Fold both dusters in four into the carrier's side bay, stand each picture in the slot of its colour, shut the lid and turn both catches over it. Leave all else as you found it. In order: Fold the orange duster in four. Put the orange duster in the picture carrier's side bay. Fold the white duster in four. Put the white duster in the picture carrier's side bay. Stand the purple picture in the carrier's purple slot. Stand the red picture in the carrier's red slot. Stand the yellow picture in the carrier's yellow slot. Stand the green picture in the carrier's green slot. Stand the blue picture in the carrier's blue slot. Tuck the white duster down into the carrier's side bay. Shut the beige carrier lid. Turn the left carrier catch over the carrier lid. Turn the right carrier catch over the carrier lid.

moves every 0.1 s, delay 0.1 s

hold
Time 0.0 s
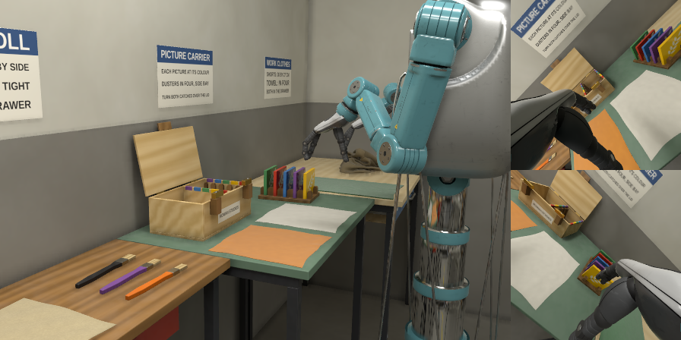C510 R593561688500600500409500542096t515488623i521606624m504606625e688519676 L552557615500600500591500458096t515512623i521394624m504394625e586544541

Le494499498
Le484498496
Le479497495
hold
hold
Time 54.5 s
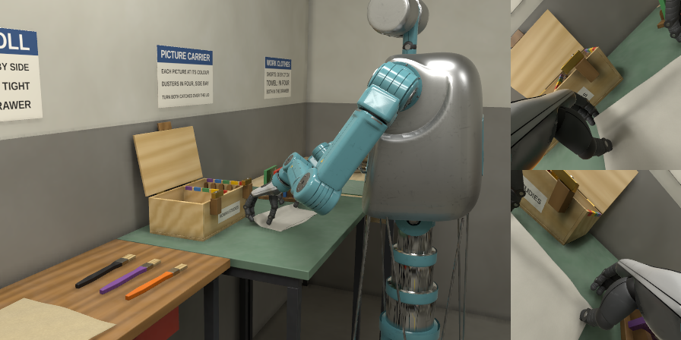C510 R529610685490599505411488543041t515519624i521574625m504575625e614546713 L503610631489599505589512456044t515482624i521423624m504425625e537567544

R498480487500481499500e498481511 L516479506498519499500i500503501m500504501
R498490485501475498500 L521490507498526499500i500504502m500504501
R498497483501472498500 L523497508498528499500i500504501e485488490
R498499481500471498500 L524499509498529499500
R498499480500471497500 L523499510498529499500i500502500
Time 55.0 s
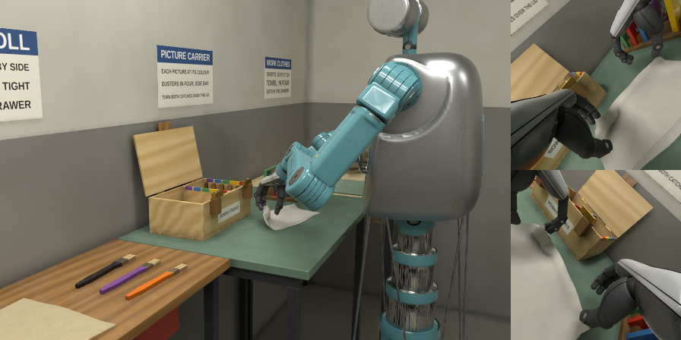C510 R527602678490599503401489514041t515519624i521575625m504575625e613539718 L511602634491599506572510431043t516482624i521422625m504425625e531563540

R498498481501472497500 L524499509498529498500
R497499481501472498500 L524499509498528498500
R497499480500471498500 L524499510498528499500
R498499480500471497500e472476499 L524500510498529499500
R498499480501471497500e469474496 L524500509498529499500
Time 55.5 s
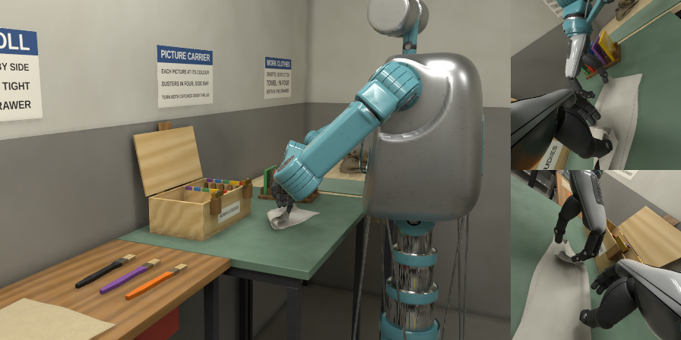C510 R526602667494600500410494457041t515519624i521575625m504575625e605531719 L525601639496600505523506403041t515482624i521425625m504426626e524557541

R497499481501472498500 L524499509498529498500
R497499481500472498500 L524499510497528498500
R498499481500473497500 L523499510497527499500
R499499482500475498500 L520499508498524499500
R500499487500483499500 L513499505499516499500
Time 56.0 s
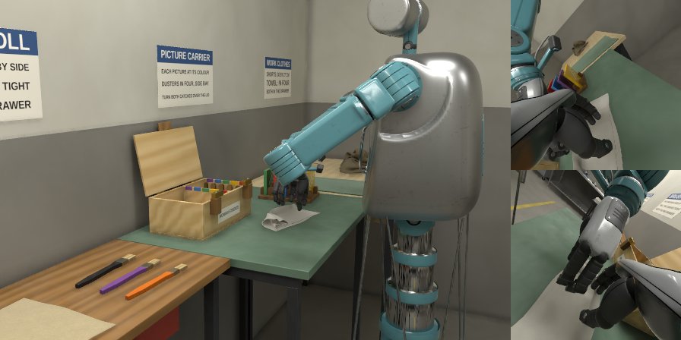C510 R525601657499600499442498419041t515519624i521575625m504575625e590522715 L538601644499600501471501404041t515482624i521425625m504426626e518549550

R500500493500491499500 L507499503500508499500
L503500501500503500500
hold
hold
hold
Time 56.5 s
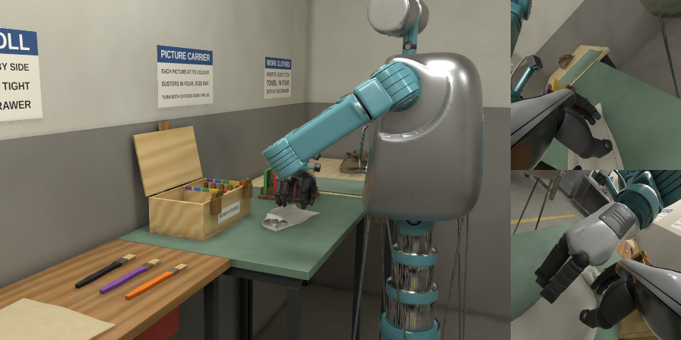C510 R525601653500600499457499410041t515519624i521575625m504575625e587524712 L541601645500600501456501410041t515482624i521425625m504426626e518548554

L489499477
L479497455
L474496444499499499500
R499500498500502500500t500503500i500498500m500498500 L475496445499499499500
R495500492501511500500t500505500i500496500m500496500 L474497446e498483447
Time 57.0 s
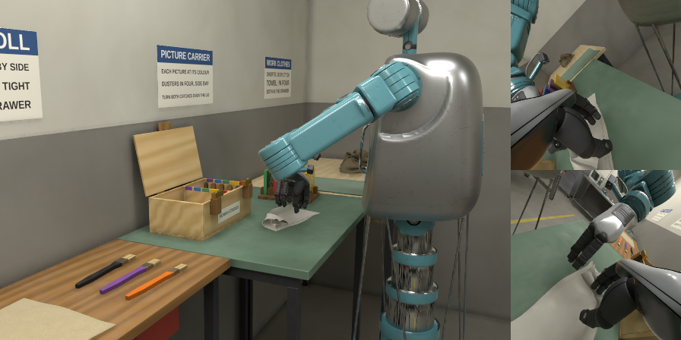C510 R525601653500600499456499410041t515519624i521575625m504575625e587524712 L534600630500600501457501410041t515482624i521425625m504426626e515546539

R490500484501520500500t500505500m500496500 L474497446e501480449
R487500477500524500500t500504500i500496500m500496500e489499492 L474496445500499500500
R487500476500525500500t500499500i500501500m500501500e493514490 L475497445
R487500477500527500500t500507499i500496500m500498500 L475497446499499500500
R486500479500527501500t500501500i500499500 L476497450
